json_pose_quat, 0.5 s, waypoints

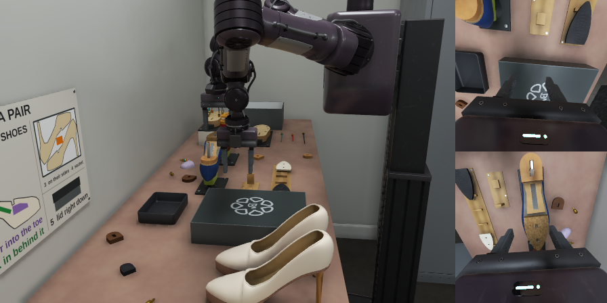R 500 -27 195, 0 1 -100, 99 16 0, 76. L 357 198 131, 0 -1 -100, -98 -17 0, 62. Base. Camera 31 1198 507, 32 -90 -29, -94 -33 -2
{"right": {"position": [0.500, -0.027, 0.195], "rotation": [0.002, -0.647, -0.762, -0.003], "gripper": 0.076}, "left": {"position": [0.357, 0.198, 0.131], "rotation": [0.003, 0.766, -0.643, 0.003], "gripper": 0.062}, "base": [0.000, 0.000, 0.000]}

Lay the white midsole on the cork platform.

{"right": {"position": [0.381, -0.105, 0.176], "rotation": [0.002, -0.648, -0.762, 0.000]}, "left": {"position": [0.356, 0.197, 0.132]}}
